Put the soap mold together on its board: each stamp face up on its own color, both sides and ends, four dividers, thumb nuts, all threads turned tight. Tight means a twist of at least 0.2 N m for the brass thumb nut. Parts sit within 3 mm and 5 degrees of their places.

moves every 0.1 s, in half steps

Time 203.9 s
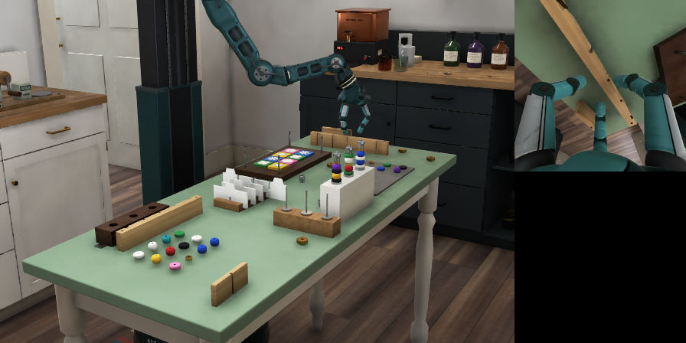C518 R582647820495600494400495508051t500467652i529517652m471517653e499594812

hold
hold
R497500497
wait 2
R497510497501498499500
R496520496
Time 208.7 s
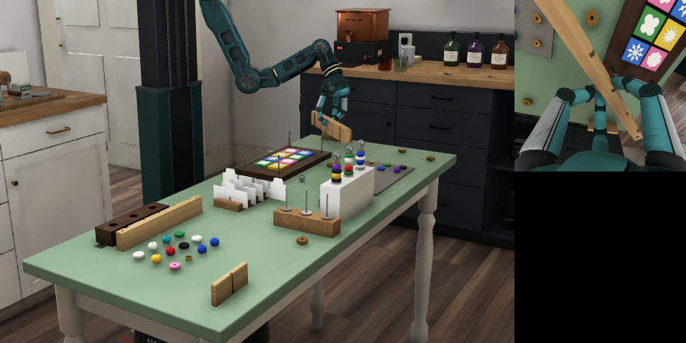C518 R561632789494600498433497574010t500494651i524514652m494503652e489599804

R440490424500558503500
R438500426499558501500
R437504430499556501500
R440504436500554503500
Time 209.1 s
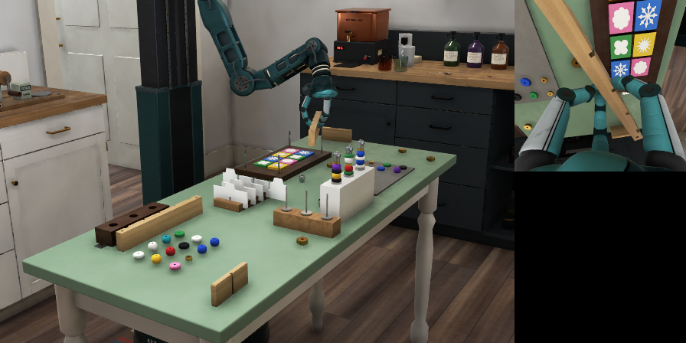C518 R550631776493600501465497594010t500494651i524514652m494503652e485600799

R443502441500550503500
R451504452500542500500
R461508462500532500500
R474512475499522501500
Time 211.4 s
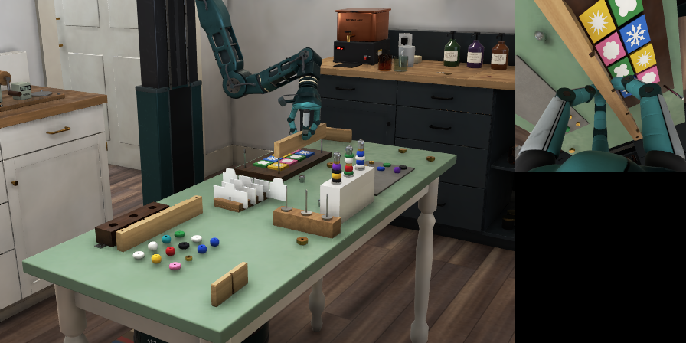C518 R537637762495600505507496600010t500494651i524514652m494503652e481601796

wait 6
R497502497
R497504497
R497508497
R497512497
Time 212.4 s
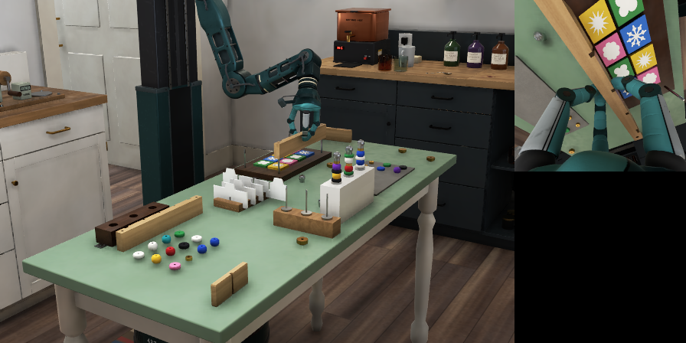C518 R537638762495600505507496600010t500494651i524514652m494503652e480602796

R499514499
R499514499
R497512497500500500500
R497512497
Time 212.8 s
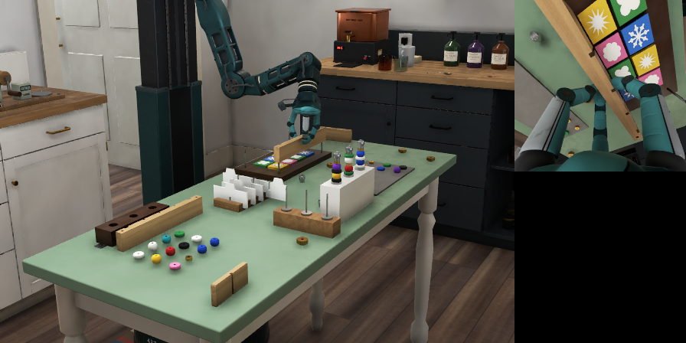C518 R537641762495600504507496600010t500494651i524514652m494503652e479602797

R500512497
R499512499
R497512497
R497512497
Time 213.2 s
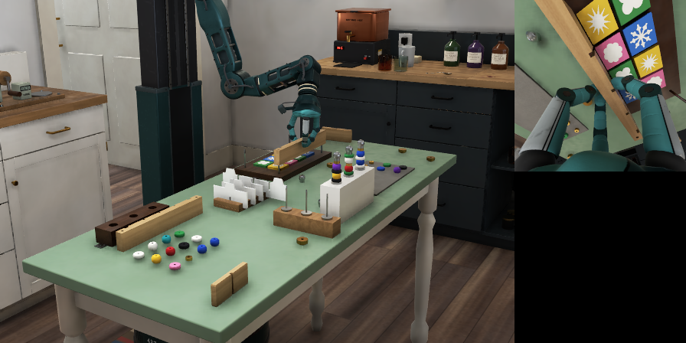C518 R537644762495600504507496600010t500494651i524514652m494503652e479602797

R499512496
R499512499
R497512497
R497512497
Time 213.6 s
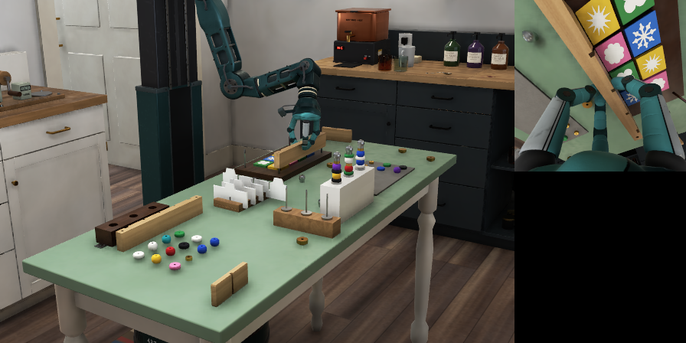C518 R537646762495600504507496600010t500494651i524514652m494503652e478602797

R497512497
R499514499
R499514499
R497512497
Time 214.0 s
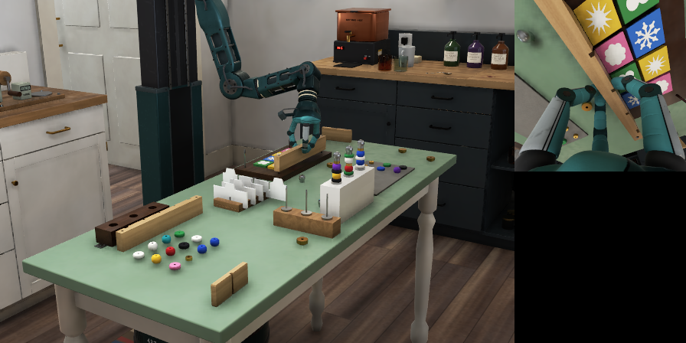C518 R537649762495600504507496600010t500494651i524514652m494503652e478602797

R499512496
R499512496
R499512499
R497510497
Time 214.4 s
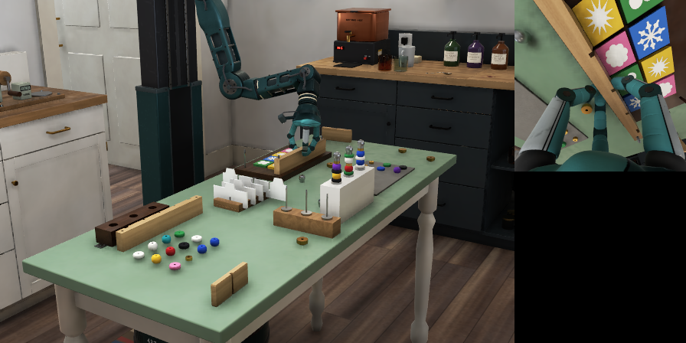C518 R537651762495600504507496600010t500494651i524514652m494503652e477602797

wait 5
R500502497
hold
hold
R499504499t500517489
Rt500509493i479488490m515491488
Rt500491499i492495496m496502497
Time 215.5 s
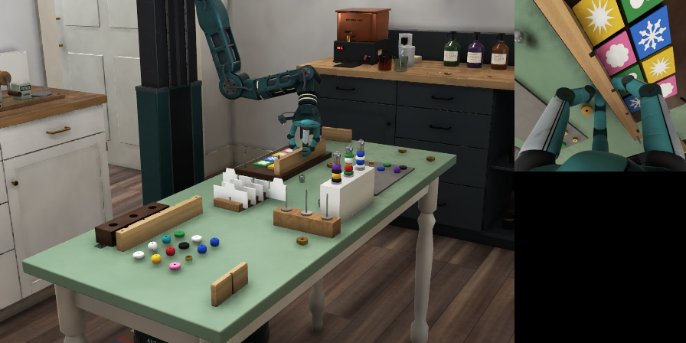C518 R537651762495600504507496600011t500493651i524514652m494503651e478602797

R499504496t500477501i502501500m480511501
R499504496t500477502i504502501m477513502
Rt500481502i505503501m477513502
Rt500492501m490506501
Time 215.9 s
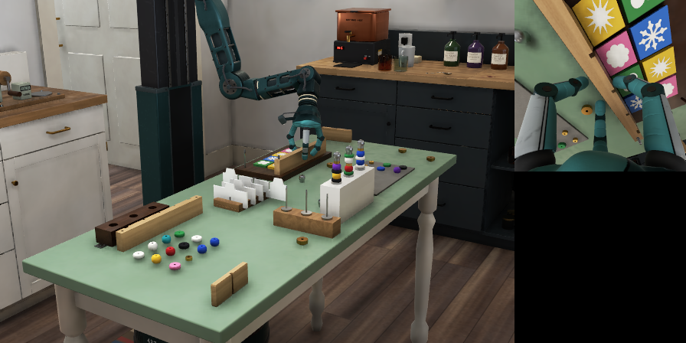C518 R537652761495600504507496600047t500469652i528516653m472516652e478602797

Rt500498500i501501500m498501500
hold
hold
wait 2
R499488499
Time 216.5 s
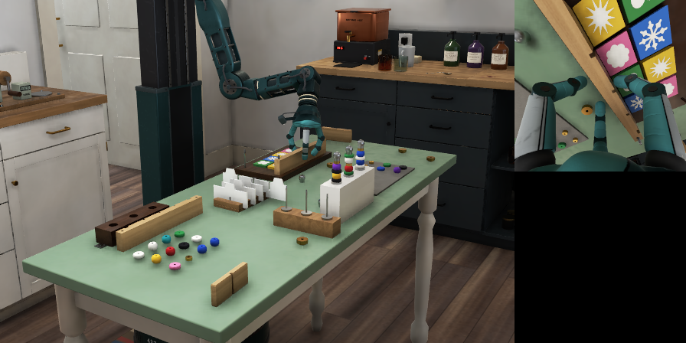C518 R537652761495600504507496600048t500468652i528516653m472516652e478602797

R499472499t500499500m499501500
R499454499
R497442497
R499442496t500499500
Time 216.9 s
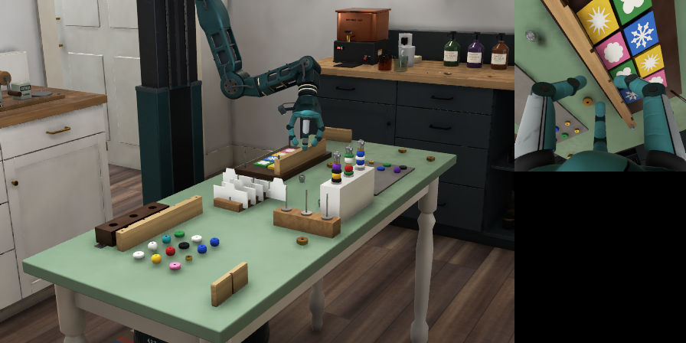C518 R537642762495600504507496600049t500467652i528516653m471517652e479602797

R499450496
R500464497
R499478499
hold
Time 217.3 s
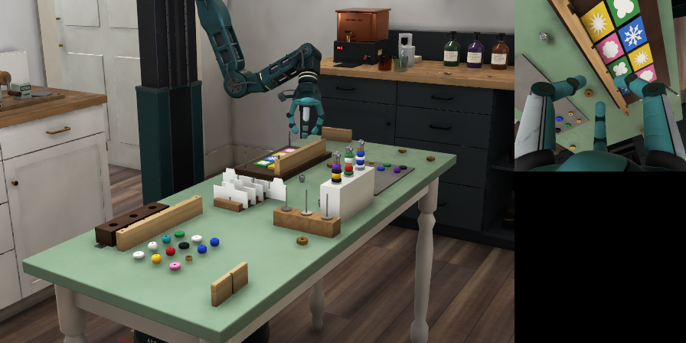C518 R537633762495600504507496600050t500467652i528516653m471517652e482601796

hold
R499502496
hold
hold
B500500496
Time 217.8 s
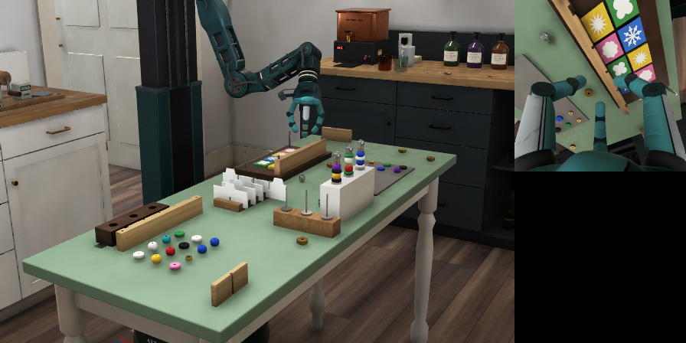C518 R537633761495600504507496600050t500467652i528516653m471517652e482601795

B499500490
B498500482
B498500475
B498500469
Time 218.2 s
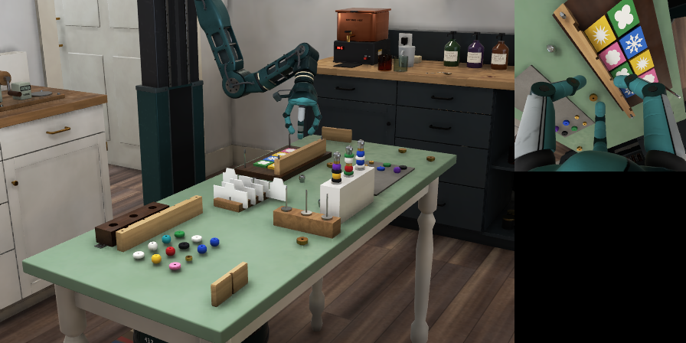C518 R533633756495600505513496599050t500467652i528516653m471517652e480601794

B497500462
B497500455
B496500447
R504508491 B496500442
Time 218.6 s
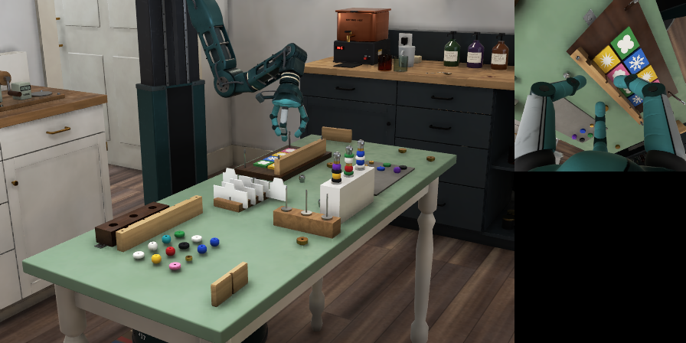C518 R520632746497600505528496596050t500467652i528516653m471517652e476601789

B496500440
B496500436
B495501431
B494501427
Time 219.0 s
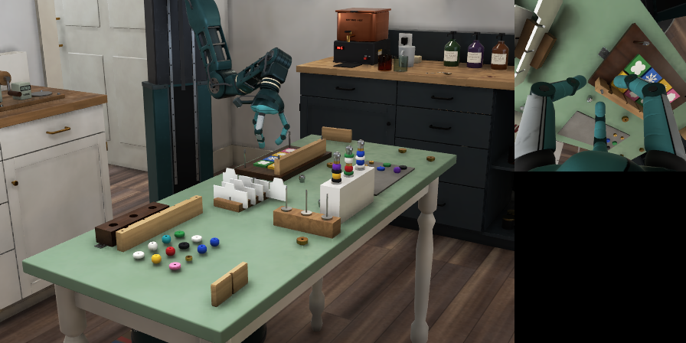C518 R503633731497600506547496588050t500467652i528516653m471517652e468600783

B494501424
B494501422
B494501420
B494501418
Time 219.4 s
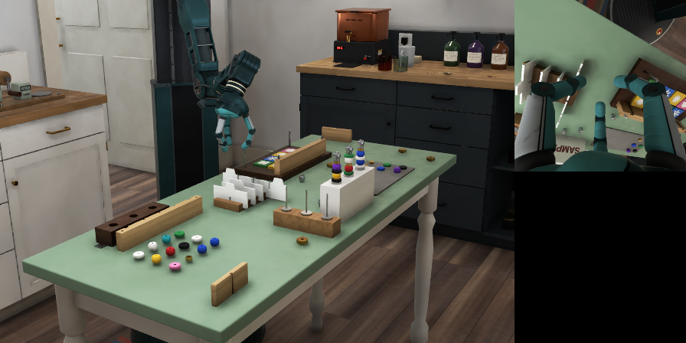C518 R477633720499600507567496574050t500467652i528516653m471517652e457600780

B494501417
B494501417
R496502498500502500500 B494501418
B495502420
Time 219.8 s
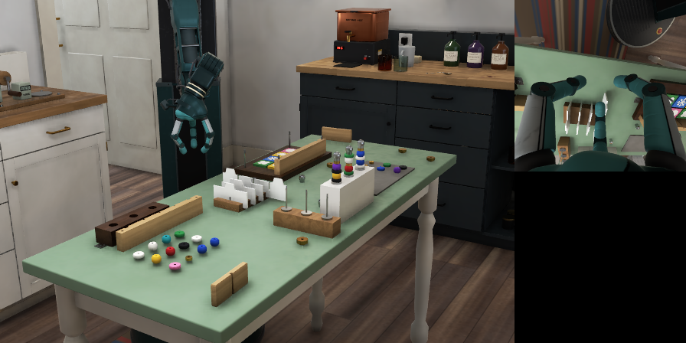C518 R451633717501600506582496557050t500467652i528516653m471517652e445600778

B495502422
B495502423
R522504497 B495502427
B495502431
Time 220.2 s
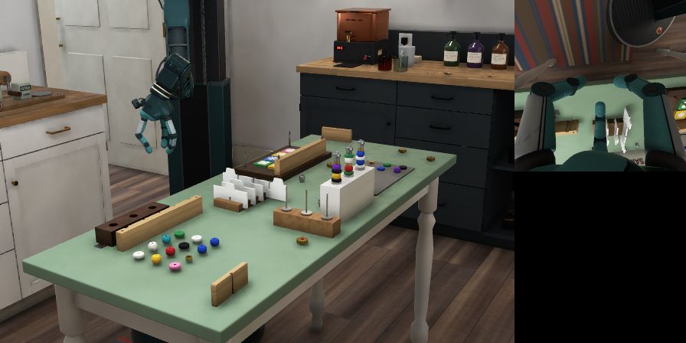C518 R424633719502600506594496534050t500467652i528516653m471517652e434600779

R493504498 B495502435
B496502440
B497502444
B498502446
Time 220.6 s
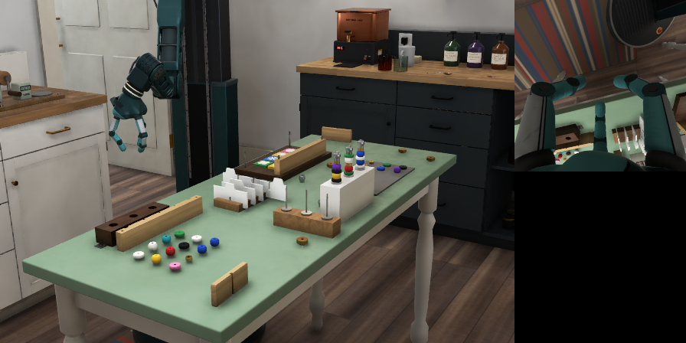C518 R404633725503600506598496517050t500467652i528516653m471517652e426600782

B499502450
R502504496 B499502459
R497506495500498500500 B499502468
B498502477
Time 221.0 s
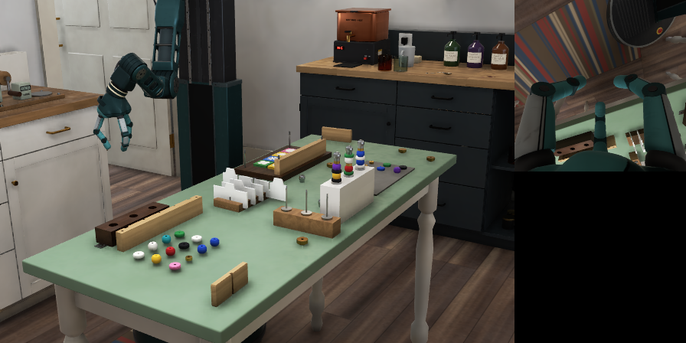C518 R392633730504600505600496506050t500467652i528516653m471517652e420600785

R499504498 B499502485
R503502498 B499502492
B501502498
B505502503
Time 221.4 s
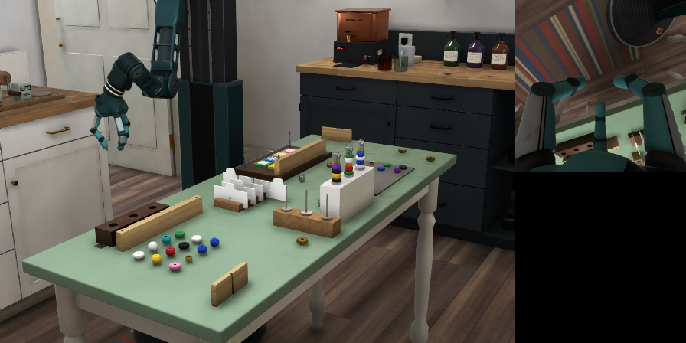C518 R391633731504600505600496504050t500467652i528516653m471517652e419600786

B512502508
B520502510
B528502511
B535501512
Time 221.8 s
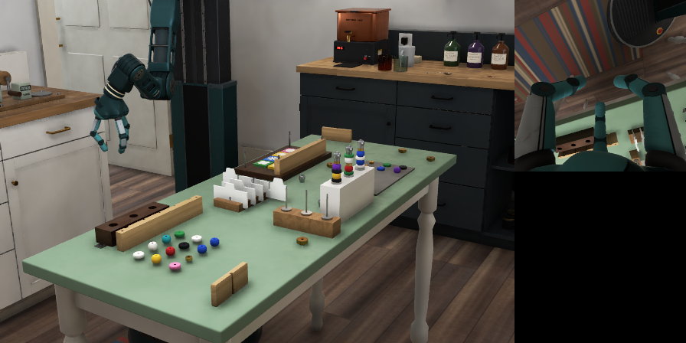C518 R392633720503600505599496510050t500467652i528516653m471517652e417600778

B541501516
B547501523
R499504496 B553501528
B557501532
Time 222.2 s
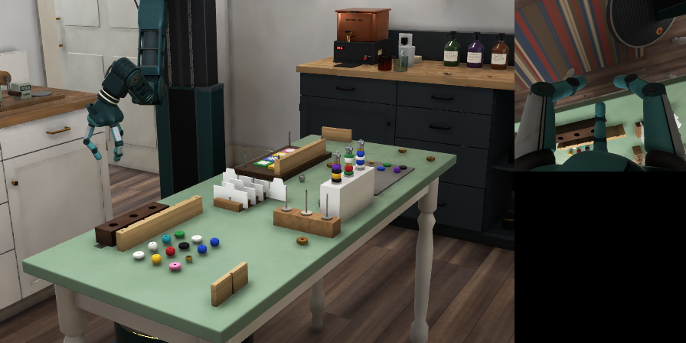C518 R393632701503600505598496518050t500467652i528516653m471517652e413600759

B561502536
B566502541
B568502541
B569502543
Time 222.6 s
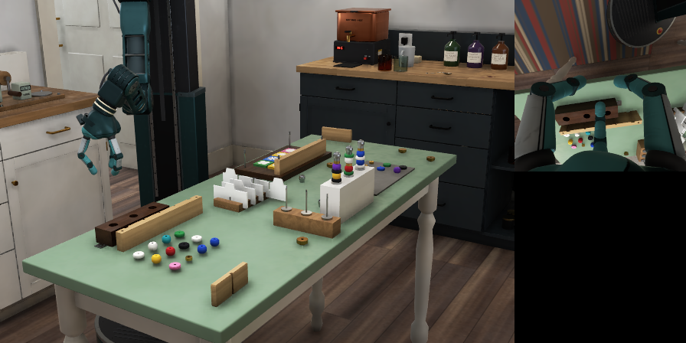C518 R397633666502600506594496532050t500467652i528516653m471517652e410601733

B569502545
B570502546
R506506494 B569502546
B568502546
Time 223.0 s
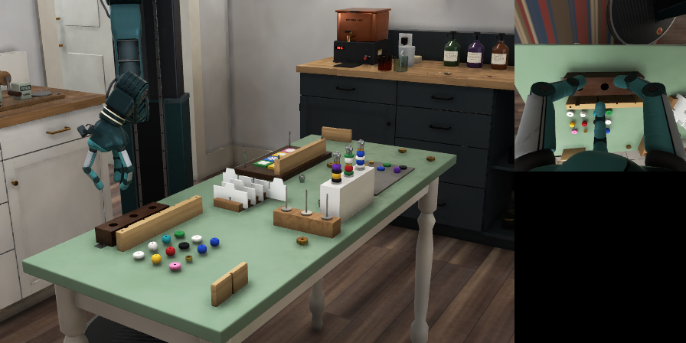C518 R409633635501600507589496546050t500467652i528516653m471517652e410601703

B566502544
B562502543
B558501541
B554501538
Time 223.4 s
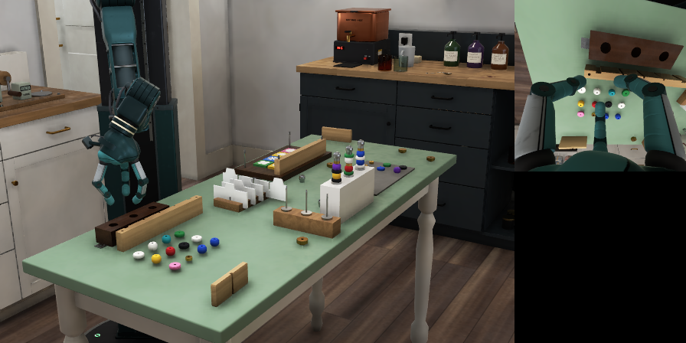C518 R419633612501600507583496555050t500467652i528516653m471517652e414601676

B549501535
B543501532
B537501526
B530500521
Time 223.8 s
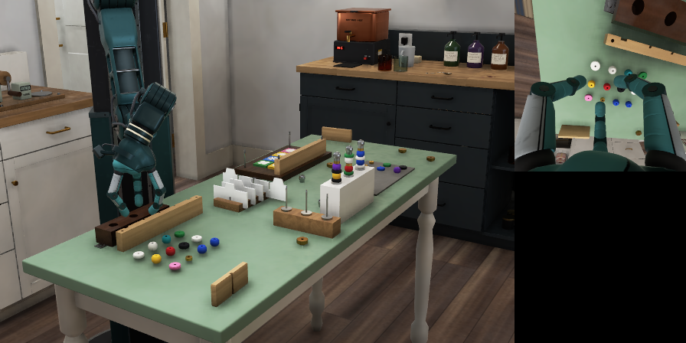C518 R431633594500600507577496563050t500467652i528516653m471517652e420601658

B523500515
B515500511
R498500502 B507500507
hold
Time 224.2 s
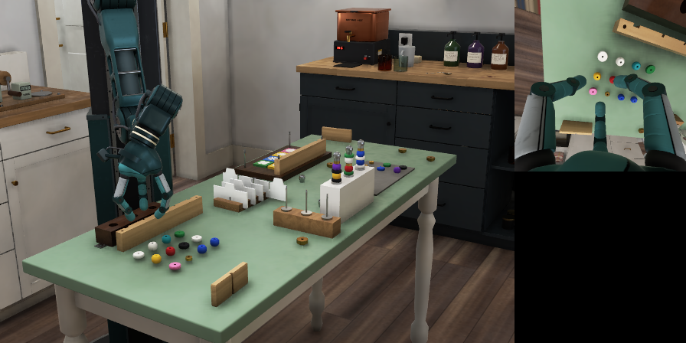C518 R435633587499600507575496566050t500467652i528516653m471517652e422601651

R498500504
hold
hold
hold
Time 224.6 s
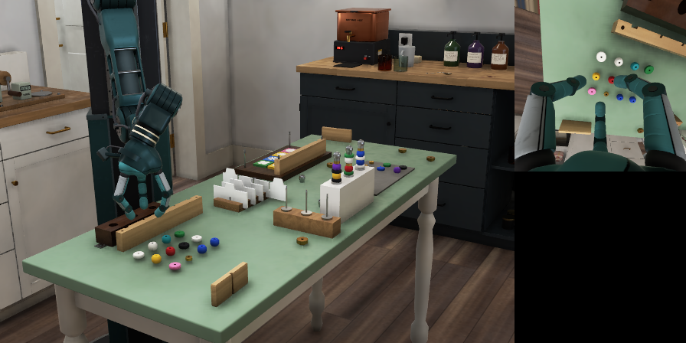C518 R435633588500600506575496566050t500467652i528516653m471517652e422601651

hold
hold
hold
R500504502
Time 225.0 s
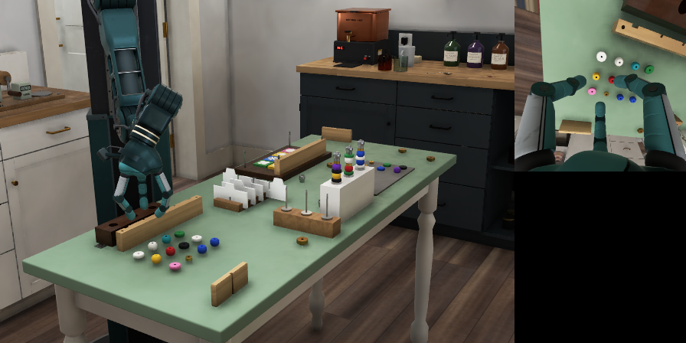C518 R435633588500600506575496566050t500467652i528516653m471517652e422601651

R500514500e500510498
R500530498e502528498
R500542498e502540498
R500546500e500542498
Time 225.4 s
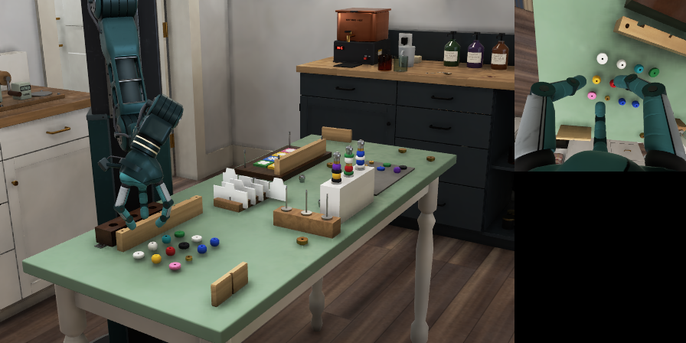C518 R435639588500600507575496566050t500467652i528516653m471517652e422606651

R500540500e502540498
R500526500e502528496
R500510500
hold
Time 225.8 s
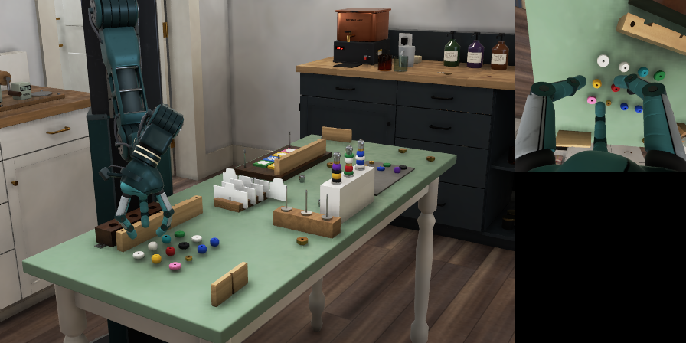C518 R435644588500600506575496566050t500467652i528516653m471517652e422612651

hold
hold
R500488500
R500472506500498500500
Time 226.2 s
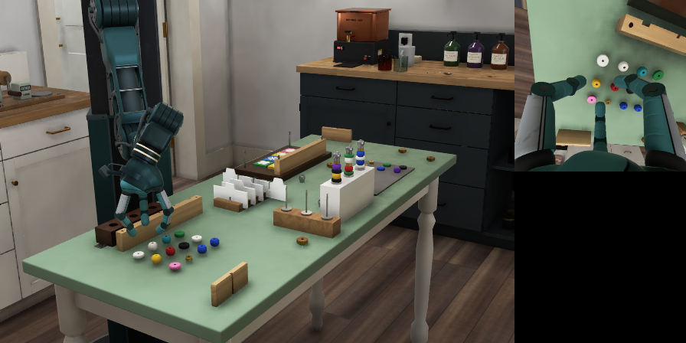C518 R435642588500600506575496566050t500467652i528516653m471517652e422612651

R502470526500488500500
R506478548500476500500
R506488566502468500500
R506498574502464500500
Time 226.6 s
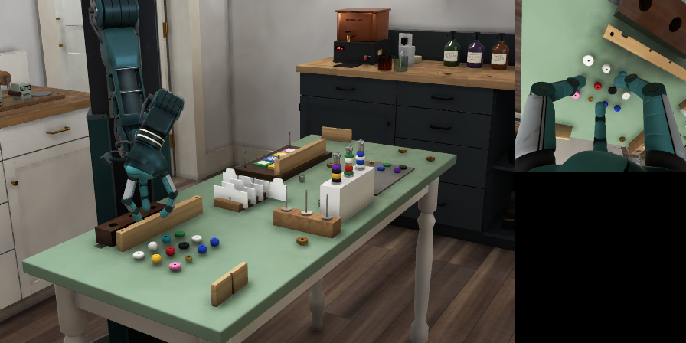C518 R436637600498600506561496579050t500467652i528516653m471517652e420614657

R506506578500462502500
R508510578500462502500
R508516576502464500500
R506522574502464500500
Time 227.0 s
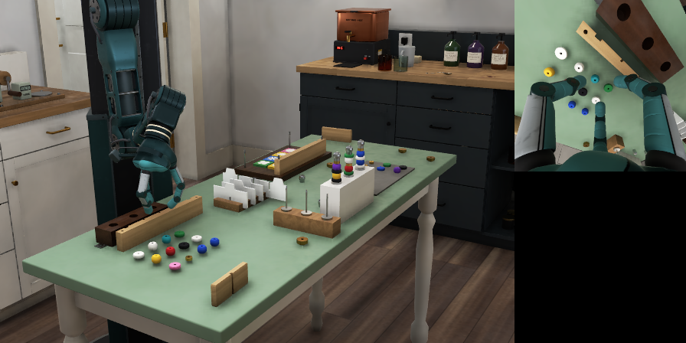C518 R438640617495600505537497593050t500467652i528516653m471517652e413617672

R506526574502464500500
R506526570502468500500
R504526558502472500500
R504524544500478500500
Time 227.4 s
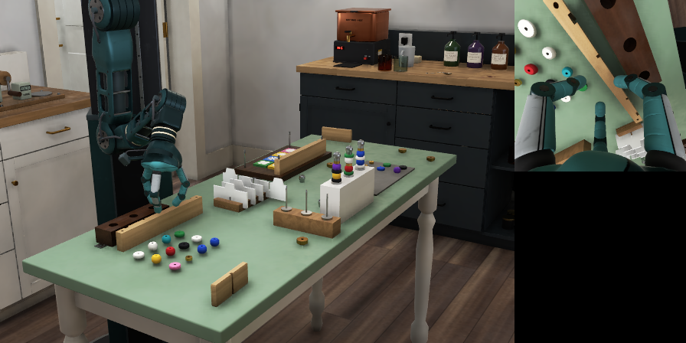C518 R439644629494600505516496599050t500467652i528516653m471517652e402617684

R504522530500486498500
R502518518502492498500
R500510508502496500500
hold
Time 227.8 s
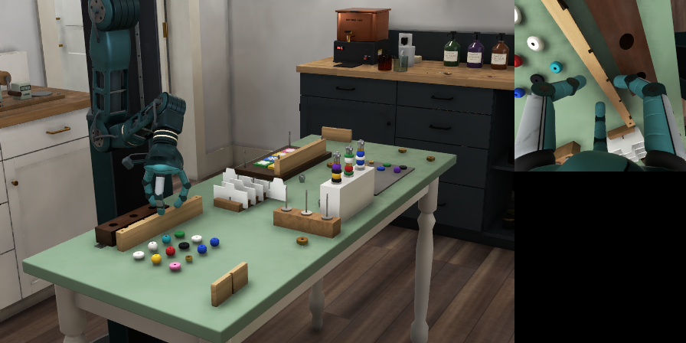C518 R439647634493600505508496600050t500467652i528516653m471517652e397616687

R500504500500500500500
hold
hold
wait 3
R504502502
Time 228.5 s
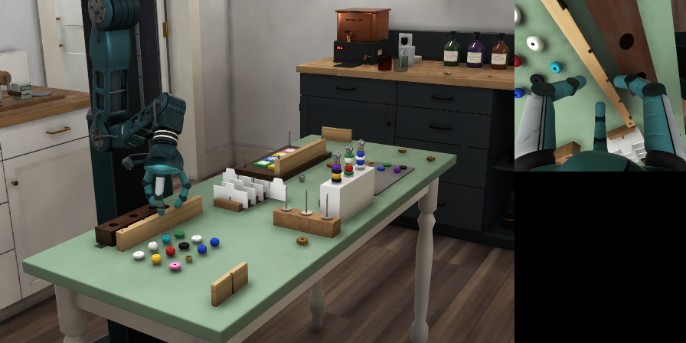C518 R439647634494600505508496600050t500467652i528516653m471517652e397616687

hold
hold
hold
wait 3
R500512498
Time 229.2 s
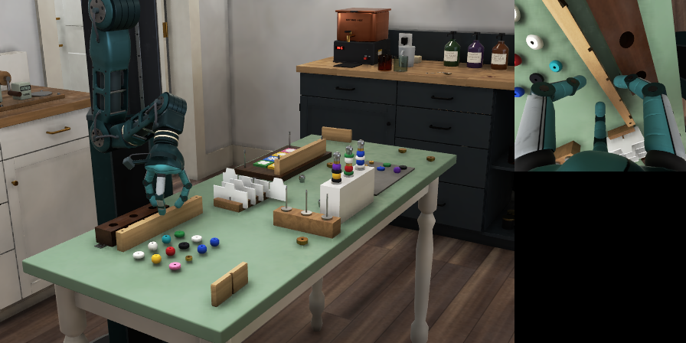C518 R440647634494600505508496600050t500467652i528516653m471517652e397616687

R498522498
R498526498
R498528498
R498526500
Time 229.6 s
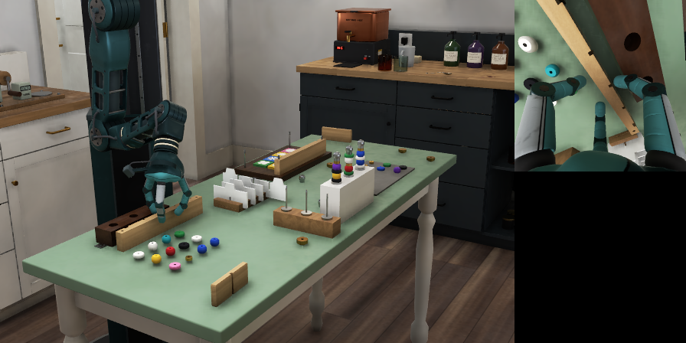C518 R439652634493600505508496600050t500467652i528516653m471517652e396615688

R500522500t500503500i497498500m502499500
R500518500t500505500i495497500m504498500
R500512500
Rt500505500i495497500m504498500
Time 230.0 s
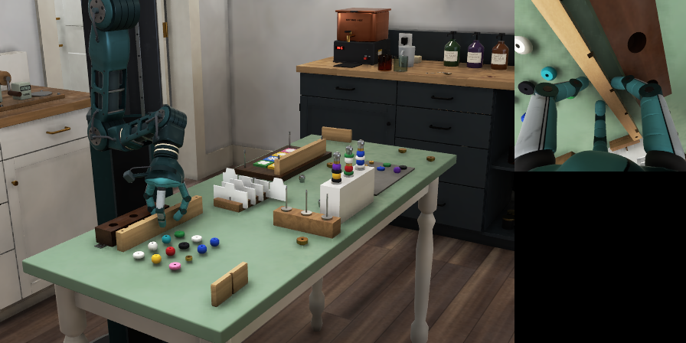C518 R439656634494600505508496600041t500471652i524514653m474515652e395615689

Rt500505500i495497500m504498500
Rt500505500i499500500m504498500
Rt500505500m504498500
Rt500505500m504498500
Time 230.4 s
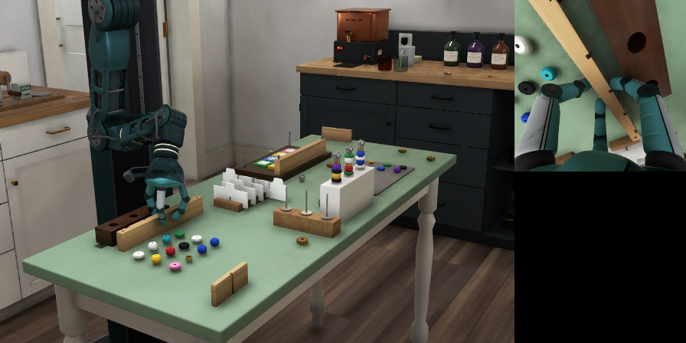C518 R439656634494600505508496600033t500477652i523513653m479512652e395615689

Rt500505500m504498500
Rt500505500m504498500
Rt500505500m504498500
Rt500505500m504498500
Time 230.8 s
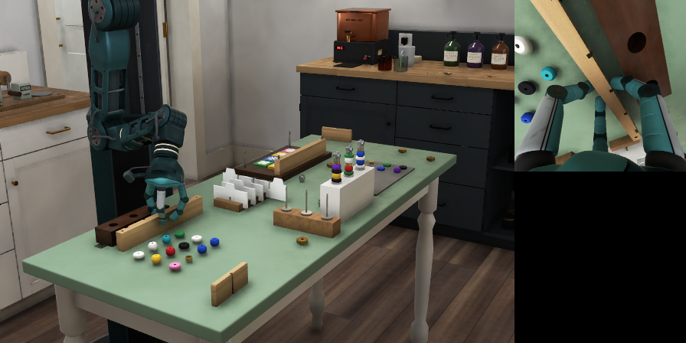C518 R439656634494600505508496600026t500483652i524514653m483510653e395615689

Rt500505500m504497500
Rt500505500m504497500
Rt500505500m504497500
Rt500505500m505497500
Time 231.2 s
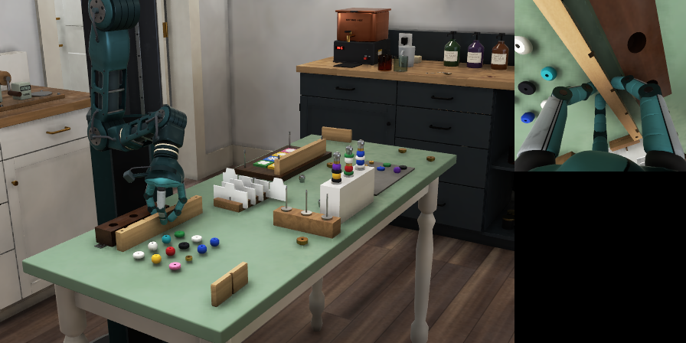C518 R439656634494600505508496600020t500488653i525514653m488507653e395615689

Rt500506500m505497500
Rt500506499m505497500
Rt500506499m505497500
Rt500504499m505497500
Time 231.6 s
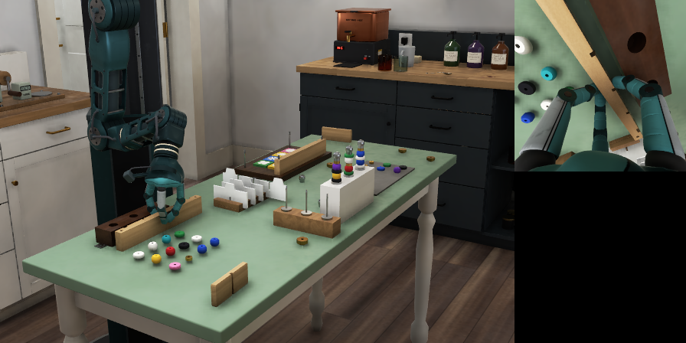C518 R439656634494600505508496600015t500493653i526515654m492505653e395615689

Rt500506497i492495497m506497496
Rt500513492i482489492m515491489
Rt500520487i473484485m523487481
Rt500521486i472484484m524486480
R500502500t500520487m523487481
